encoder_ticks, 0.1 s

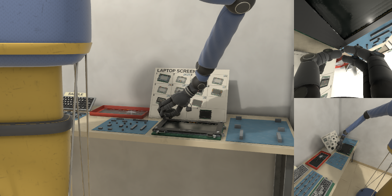R joints 42 76 -84 86 -21 29 -18, 632 -568 25, 33 63 -70, -56 73 39, 1, tips 0 -14 158, 15 11 160, -15 8 159. Torso joints 915. Base. Camera -1107 -268 442, 98 -12 -18, -12 -99 0
2525,2918,1091,3022,1809,2383,1848,1,0,-14,158,15,11,160,-15,8,159,915,0,0,2048

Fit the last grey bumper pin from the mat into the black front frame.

2523,2916,1090,3020,1811,2383,1848,0,0,-14,158,15,8,159,-15,8,159,915,0,0,2048
